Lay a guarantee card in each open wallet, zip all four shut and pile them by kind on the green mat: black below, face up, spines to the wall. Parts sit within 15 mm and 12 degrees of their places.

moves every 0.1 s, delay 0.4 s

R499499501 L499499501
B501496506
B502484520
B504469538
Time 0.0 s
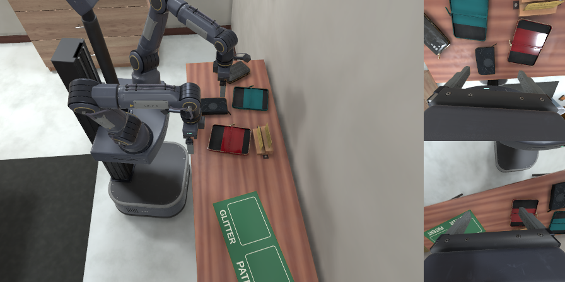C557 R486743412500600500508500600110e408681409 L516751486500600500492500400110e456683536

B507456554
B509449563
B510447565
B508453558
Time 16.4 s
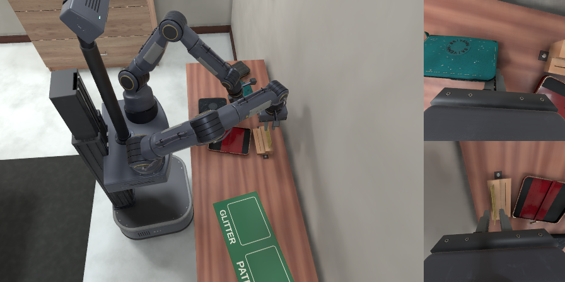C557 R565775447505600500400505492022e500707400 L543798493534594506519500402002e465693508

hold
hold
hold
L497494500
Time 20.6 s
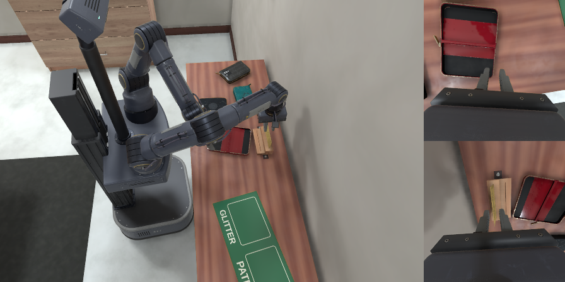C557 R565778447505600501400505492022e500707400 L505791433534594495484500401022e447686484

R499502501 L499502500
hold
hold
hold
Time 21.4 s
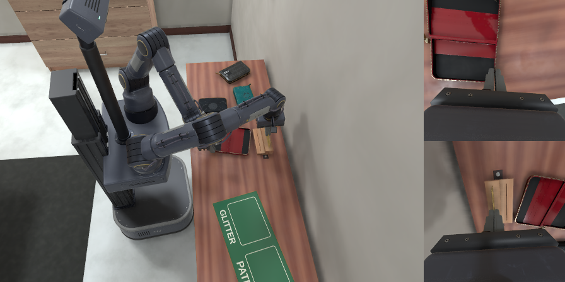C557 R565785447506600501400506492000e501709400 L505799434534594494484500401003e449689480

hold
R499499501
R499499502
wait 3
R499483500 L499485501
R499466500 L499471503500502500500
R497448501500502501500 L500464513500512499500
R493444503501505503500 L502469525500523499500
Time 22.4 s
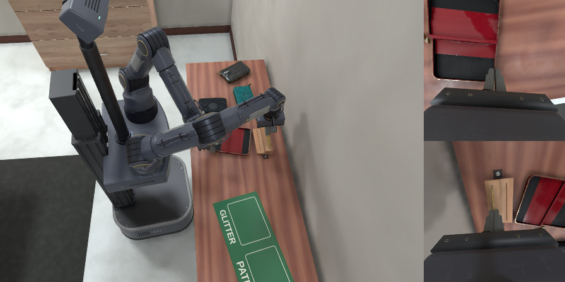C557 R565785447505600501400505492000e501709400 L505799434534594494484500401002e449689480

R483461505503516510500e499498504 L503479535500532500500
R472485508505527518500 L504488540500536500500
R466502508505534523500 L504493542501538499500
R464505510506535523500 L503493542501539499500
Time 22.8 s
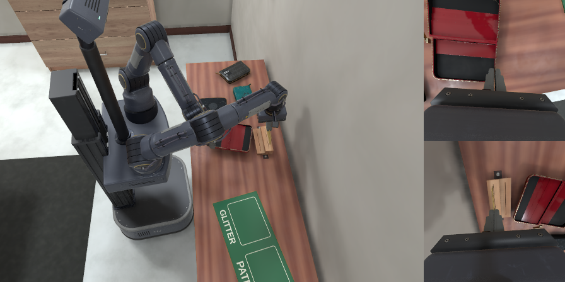C557 R565774447505600501400505493000e499706401 L505790435533594492478500403002e448685488

R464506510508535522500 L502493542501539500500
R466505511510535521500 L502493541500538500500
R468505512514535519500 L502494536500533499500
R469504513518534515500 L501496529500525499500
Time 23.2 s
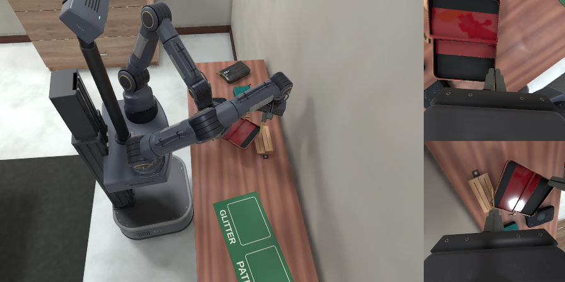C557 R556764450486599508404484525000e499706401 L507784451526594477435499424002e451684513

R471504513519534513500 L501498516500514499500
R472503512519534513500 L500499506
R477503510517530511500
R483502507513523508500
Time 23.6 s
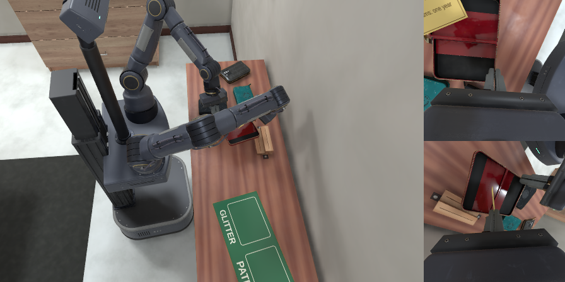C557 R544766454469590530431457558000e495704392 L509782465512594468407499463002e452689533

R490501504508513505500 L499499501500500499500
R496500502503506502500
hold
hold
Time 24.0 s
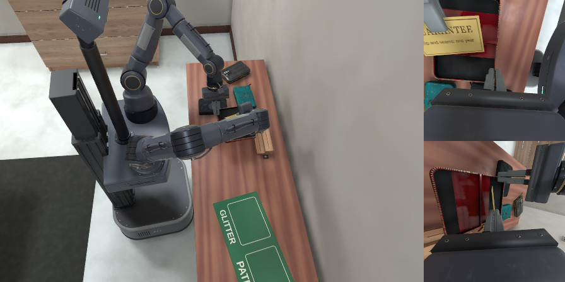C557 R532768460479570568476429566000e484698379 L509781471507594466402500480002e452691537

hold
hold
R497503505500499500500
R496508511
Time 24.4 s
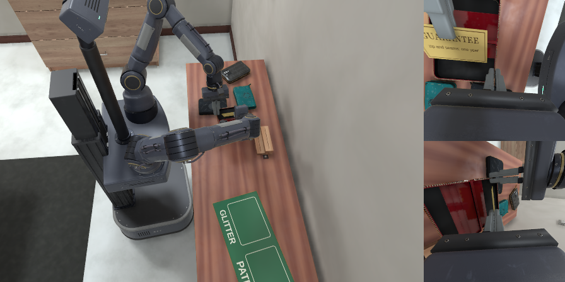C557 R529768461485564575487423563000e480697376 L509781471507594466402500480002e452691537

R495513517 L500499500
R495515517
R496513512
R498509506500500499536
hold
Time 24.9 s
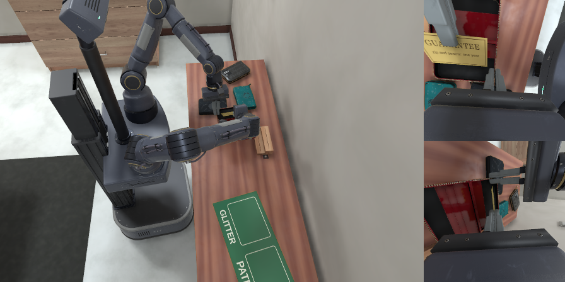C557 R529771464484564575487423563000e482698377 L509781471507594466402500480002e452691537

hold
hold
L499499500
hold
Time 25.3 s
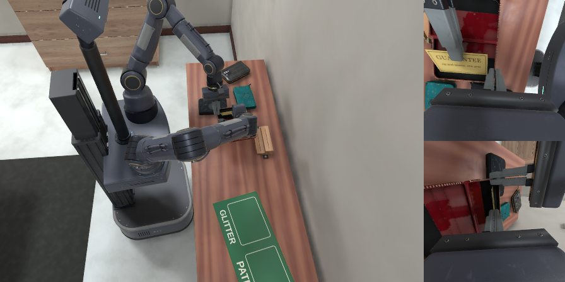C557 R528776468484564575487424563000e486700379 L509781471507594466402500480002e452691537

R499499499
R500498496
R501497491500500500504
R503495483
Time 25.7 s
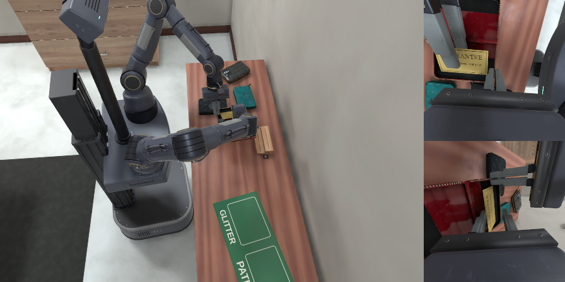C557 R528776468484565575486424563036e486700379 L509781471507594466402500480002e452691537

R504494476499500500500
R507494466498500499500
R508495458497500499500
R510496453496500499500
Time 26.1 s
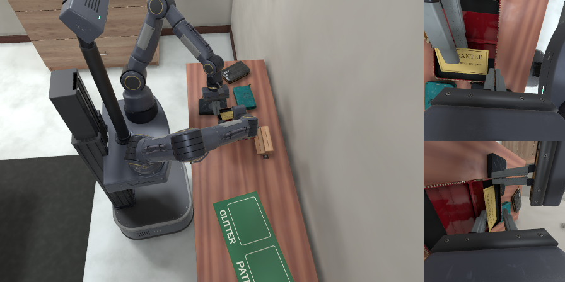C557 R528775467484565575486424563036e485700378 L509781471507594466402500480002e452691537

R509497454495500499500
R508497461496500499500
R505497470497500500500
R503498483
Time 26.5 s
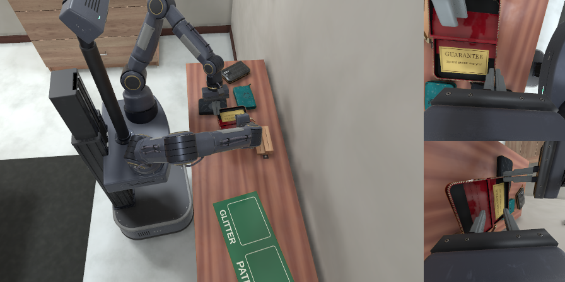C557 R531773451485567573486426565040e480698374 L509781471507594466402500480002e452691537

hold
hold
hold
R499513499
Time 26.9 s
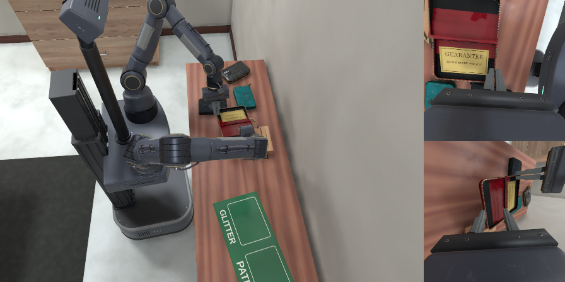C557 R534772437486570570485429569040e476697372 L509781471507594466402500480002e452691537

R499526499
R498534506e516515494
R496530515
R494517521
R494499522
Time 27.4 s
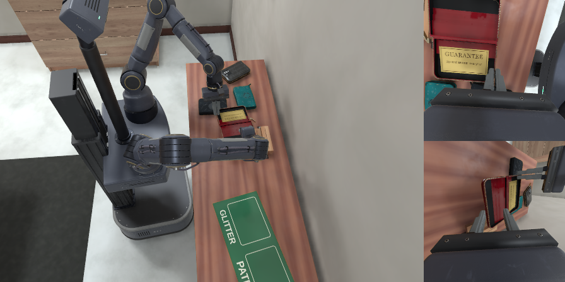C557 R535774435486571569485429569040e477698371 L509781471507594466402500480002e452691537

R495479514
R498466505
R498459504
R497461509
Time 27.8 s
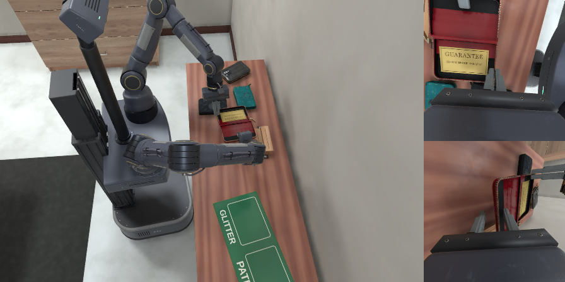C557 R534786440485570569486429569040e483702370 L509781471507594466402500480002e452691537

R495464517
R494468523
R492475529
R491481532
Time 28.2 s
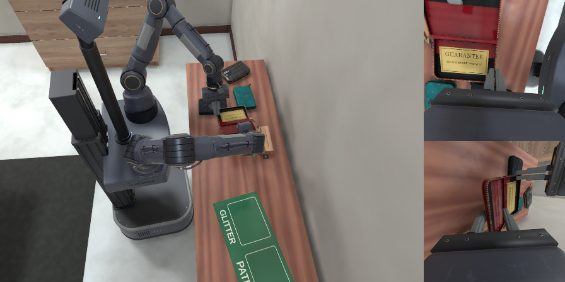C557 R533774444486571569485429569040e478697373 L509781471507594466402500479002e452691537

R491489533
R492495530
R493502526
R494504523
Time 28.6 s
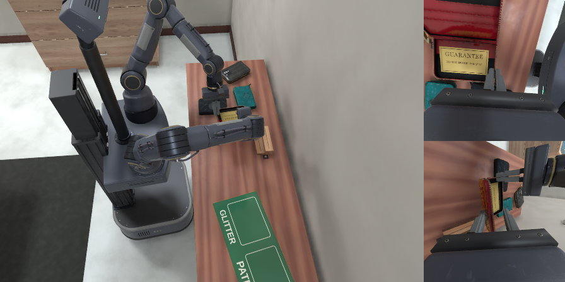C557 R531761452486571569486429569040e475693377 L509781471507594466402500480002e452691537

R495503514
R497501505
hold
hold
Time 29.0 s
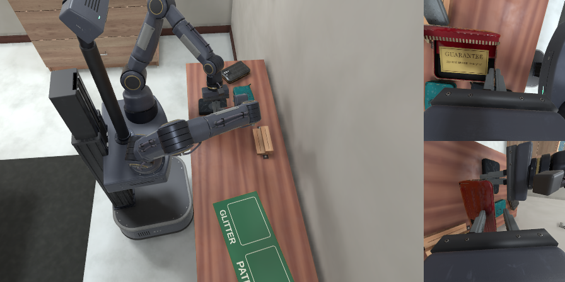C557 R528759465485571569486429569040e477693381 L509781471507594466402500480002e452691537

hold
hold
R499500499
hold
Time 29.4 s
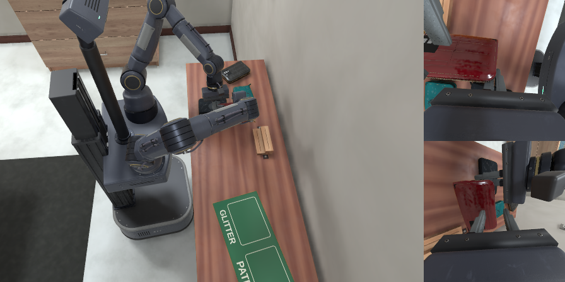C557 R527760469485571569485429569040e478693382 L509781471507594466402500480002e452691537

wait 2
R501495494
R502491487
R504487480
R504487477501501500476 L500499500500502500500
R506492481503508504500 L503500498500509500500
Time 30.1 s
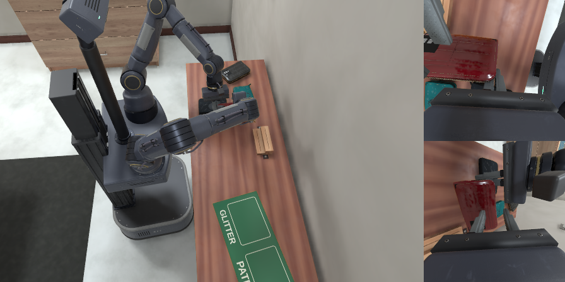C557 R528760468485571569486429569040e478693382 L509781471507594466402500480002e452691537

R508499486506518509500 L508501496500519499500
R512504486509528514500 L513503493500529499500
R515506483512534517500 L516503492500535499500
R516506481514535518500 L517503492500537500500
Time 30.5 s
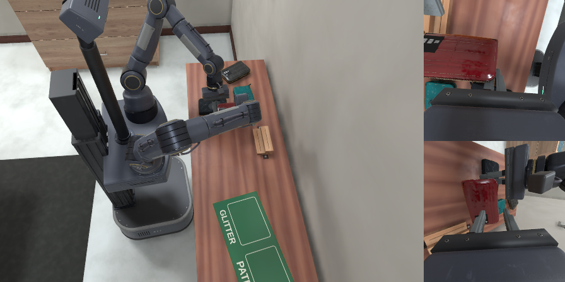C557 R529756461486570570486429569040e474692379 L509781471507594466402500481002e453691537

R516505481516535519500 L517503493500538499500
R515504481519531521500 L517504493500538499500
R514504480523528522500 L517504493499538499500
R515505480525526522500 L517504493499538500500
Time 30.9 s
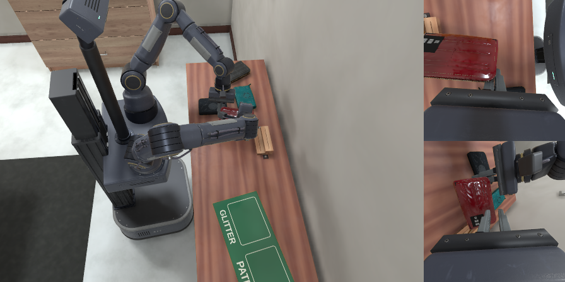C557 R533756456498562579516423561017e469690376 L513782469496594466401500511002e464698537

R516504479527526523500e507515480 L518504494500539500500
R515503480530521523500 L518506494500538499500
R514503480532516523500 L517510495500535499500
R513503480534513522500 L511522497500524499500
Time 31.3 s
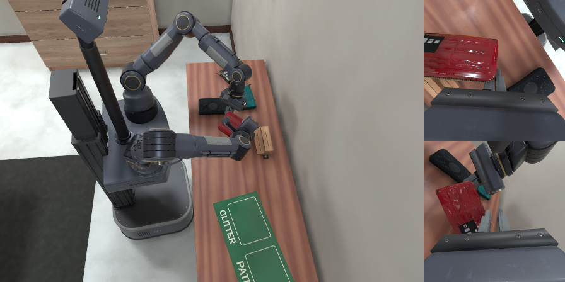C557 R541759446525541588564425517016e465691371 L522784465477594474425500566002e478711531

R513502480534511521500 L504532499499510499500
R511502482529509518500 L500528501499502500500
R509501486523507514500 L499517501499501500510
R504500492513504508500 L499506501500500500507
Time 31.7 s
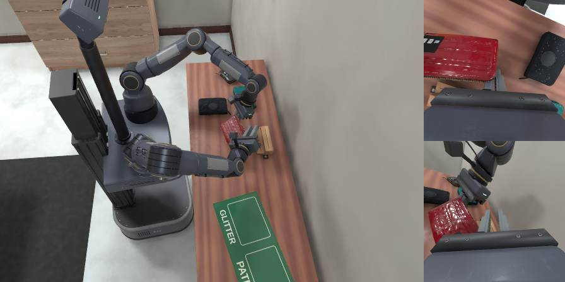C557 R546761439542517589581448472016e469699362 L528786463468594488465500594002e489722519

L499501501
hold
hold
R499499501500500500500
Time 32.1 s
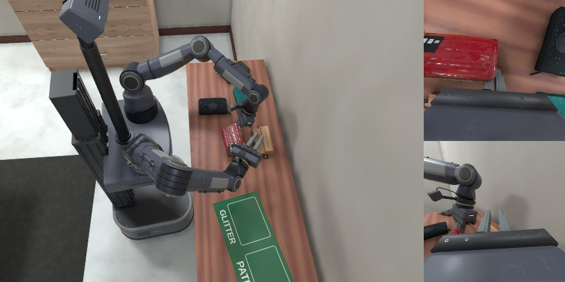C557 R552762430554492584583492445016e475710354 L531798462466594493480500598002e492728516

hold
hold
hold
hold
hold
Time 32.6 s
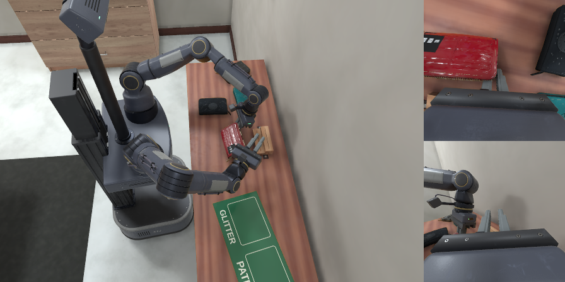C557 R553762429557488581582500443016e475711354 L531799462466594493479500598009e492728516

R498499501
R498499502 L498499501
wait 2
L499499501
hold
L500498501
L502495502
L505492502
L509493503
L512496503
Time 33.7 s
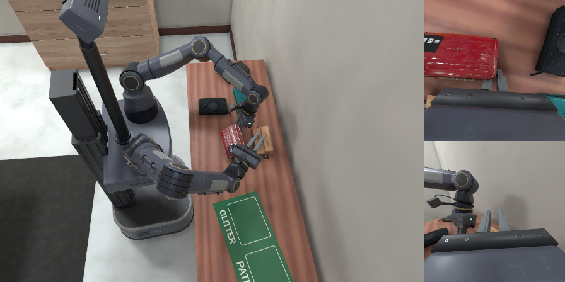C557 R553762429557488582582500443016e475711354 L531799462466594493479500598009e492728517

L512500504
L510502503
L508502503
L506502502
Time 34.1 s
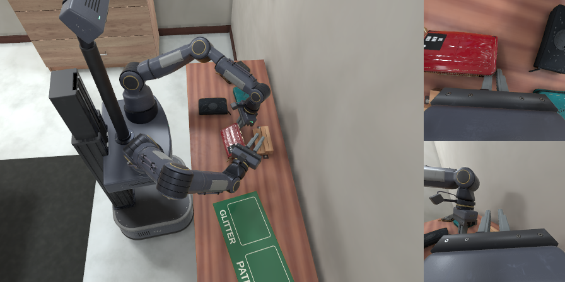C557 R553762429557488581582500443016e475711354 L533796463466594493479500598009e492728515

L505502502
L504502502
L502501502
hold
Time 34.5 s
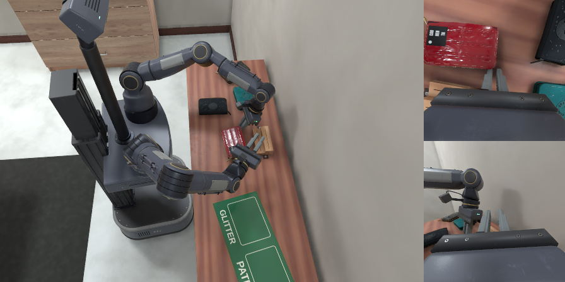C557 R553762429557488581582500443016e475711354 L538797464466594493479500598009e494731512

hold
L499499500
hold
L499496500
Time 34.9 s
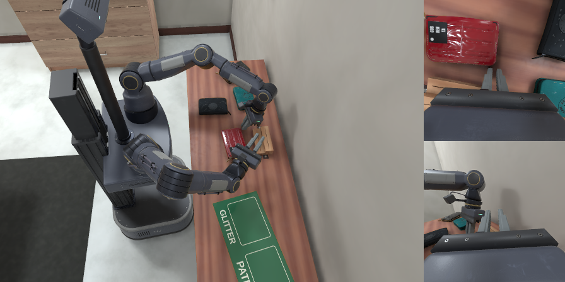C557 R553762429557488581582500443016e475711354 L540798464466594493479500598009e494733511

L498482501
L497469502501496499540
L492472507506483498540
L485485513512468498540e488476520
L481494517515460498540
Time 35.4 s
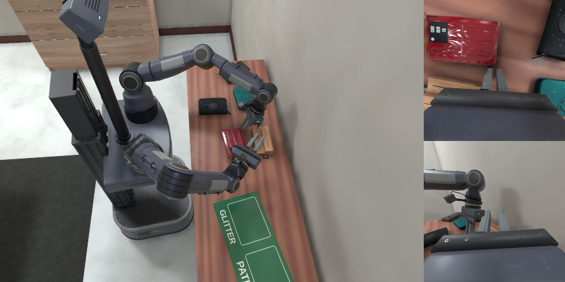C557 R553762429557488582582500443016e475711354 L540797464466594493479500598009e494733511

L481498517515459497540
L481498516516459497540
L480498516516459497540
L481498516514459497540
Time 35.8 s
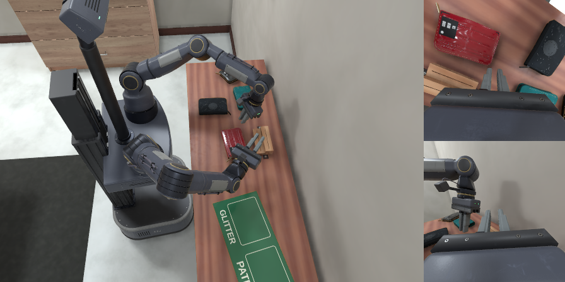C557 R553762429557488582582500443016e475711354 L536788468471595494451490586019e491724515

L481498517512458495540
L481498516511458494527
L481497516511458494500
L481498516511458494500
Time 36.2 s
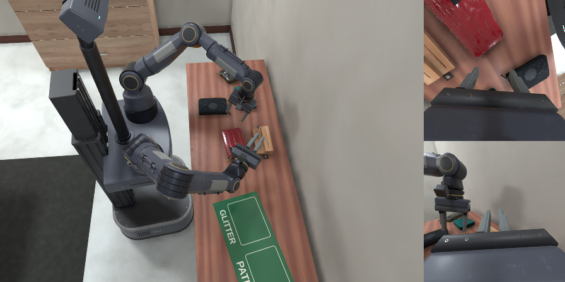C557 R553762429557488582582500443016e475711354 L529788474477597501411479541076e483713521

L481498516511458493500
L481498516510458493500
L481497516508458492500
L482497516507458491500
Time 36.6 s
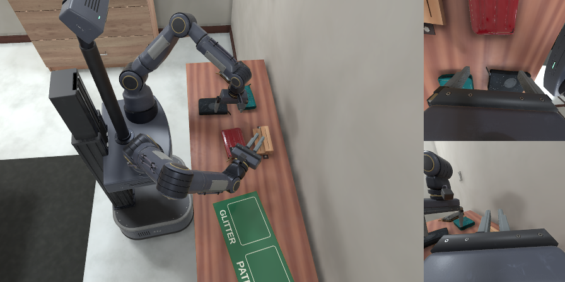C557 R553762429557488582582500443016e475711354 L522787481484599505403485480110e474702523

L482498516506458490500
L481498516506459490500
L481498516506459490500
L484498514505465492500
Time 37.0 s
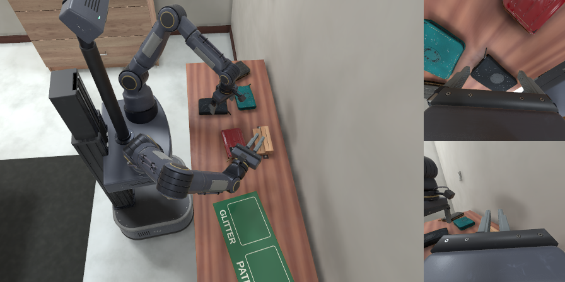C557 R553762429557488582582500443016e475711354 L514786488491599510432501427110e464693522

L487498511504472493500
R499499501 L492499506503484496500
hold
L499499501
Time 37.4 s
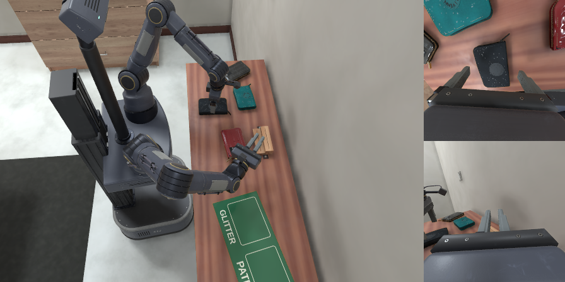C557 R553762429557488582582500443016e476711354 L507786494498599516484515402110e453686520

hold
hold
hold
hold
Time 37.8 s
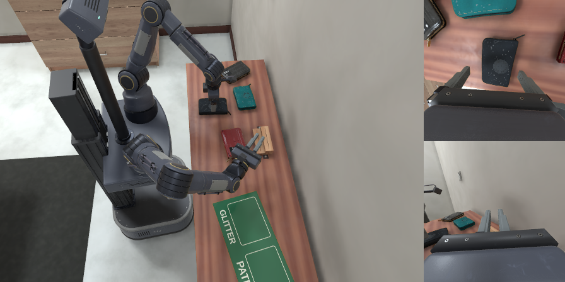C557 R553762429557488582582500443016e476711354 L505786496499598519505519402110e449684519

L499509501
L499518501
L499525501
L499525501499501500500
L498519501
L499511501500500500472
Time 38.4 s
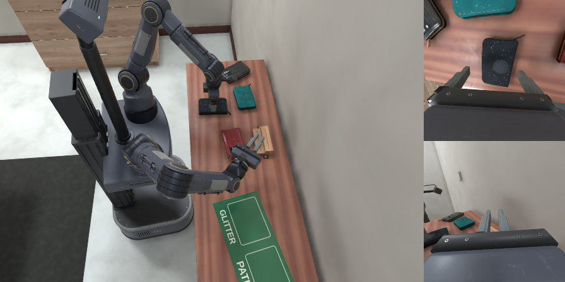C557 R553762429557488582582500443016e476711354 L505786496499598518504518402110e450685519

L499505500
L499503500
hold
hold
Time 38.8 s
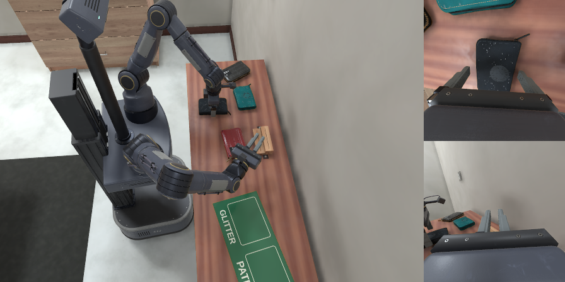C557 R553762429557488581582500443016e476711354 L505796496499598518503518402110e455687518

hold
hold
L499500500499500500504
hold
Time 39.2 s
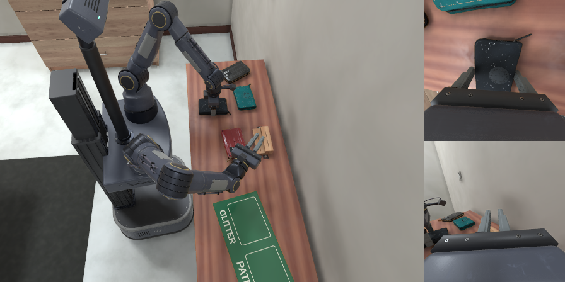C557 R553762429557488582582500443016e476711354 L505798496499598519504519402089e456688517

hold
R492499517500496500500 L499487501
R485499535500492500500 L500473501499501500500
R478499552500487500500 L508459504500507499500
R474499561500484499500 L517454508500515499500
R472499566500483499500 L527455512500523500500
R472499565499483500500 L534459515500529500500
R475499557499485500500 L538460515500533500500
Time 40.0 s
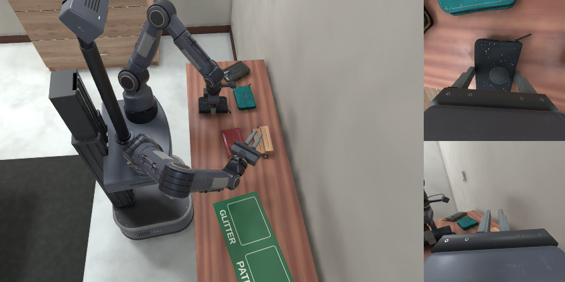C557 R551762433554488583584500446016e478711355 L505795496499598518504518402089e453686518

R480499543500488500500e520511515 L537462515500532499500
R488500525500493500500e512508507 L532467513501528499500
L524475510501522500500
L512486505500513500500
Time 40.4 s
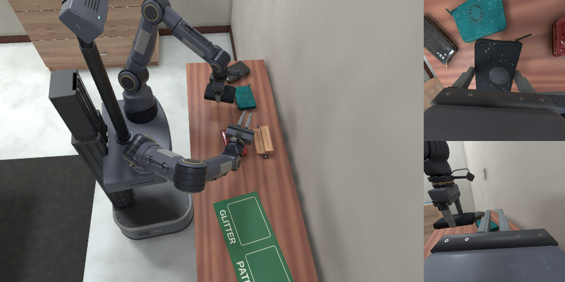C557 R540762462531487594595500468016e488715361 L516775500504598517474517405089e449685523

R499499499 L504494502
hold
hold
hold
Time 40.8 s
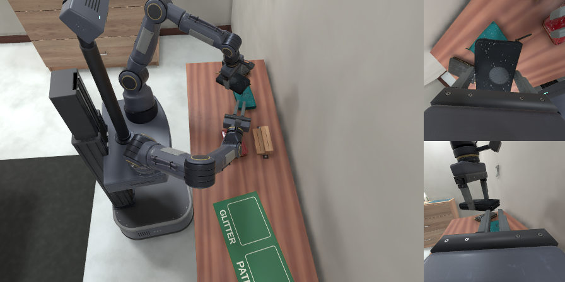C557 R535762473521488597598500479016e494718365 L529762505511598514439518422089e452687526

hold
hold
R499500500 L499500499
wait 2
R499499500
L498499501
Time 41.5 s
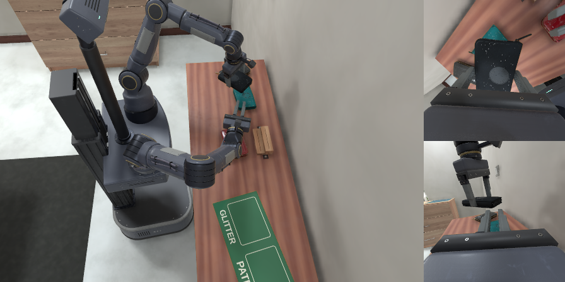C557 R535762473521488597598500479016e494718365 L530761506512598513436518425089e452687526

R500499503
R502500509
R503501515
R503501519
R502500518500501500500 L499499500
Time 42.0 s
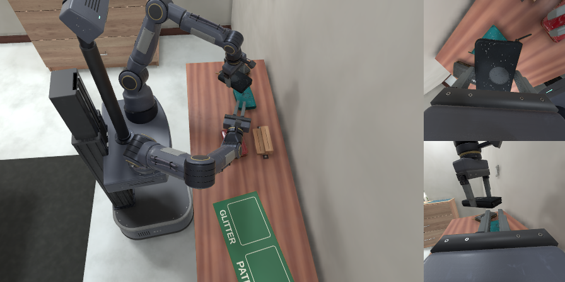C557 R535763473521488597598500479016e494718365 L530761505512598513436518425089e452687526

R501498514
R500498509500500500484
R500500504
hold
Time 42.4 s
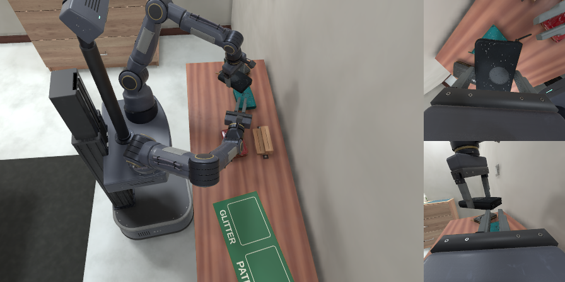C557 R537763479521488597598500479016e497720368 L530761506512598513436518425089e452687526

R499500500
hold
hold
hold
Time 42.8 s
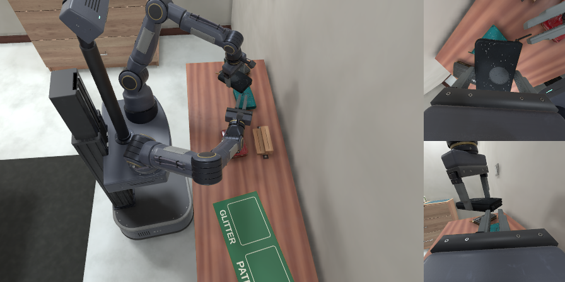C557 R538763482521488597598500479010e499722370 L530761506512598513436518425089e452687526

hold
R504500505 L497499499
R509500512 L496499497
R515500518 L495499496
R517499520 L494499495500503500500
R513499512500498500500 L493499494500510500500
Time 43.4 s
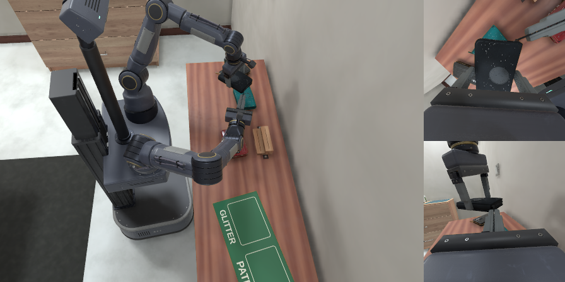C557 R538763483521487597598500479001e499722370 L530761506512598513437518425089e452687526

R506499500500494500500 L492499493500519500500
R498499487500491500500 L492499493500527500500
R491499481500489500500 L493499494500532500500
R487499480500489500500 L493499493500534501500
